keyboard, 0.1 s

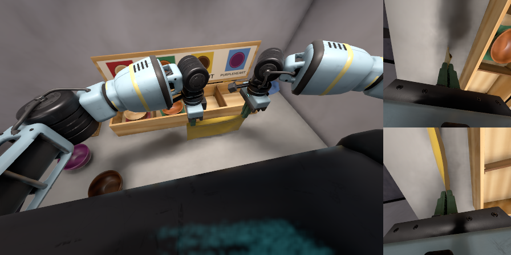R 220 405 346, 1 100 -1, -20 1 98, 3. L 4 405 305, 1 100 -1, -19 1 98, 2. Base. Head -12 55. Camera 550, 0 82 57, 100 0 0

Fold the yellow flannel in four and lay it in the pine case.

R> a9 f1 w7 z3 L> a9 f1 w7 x2
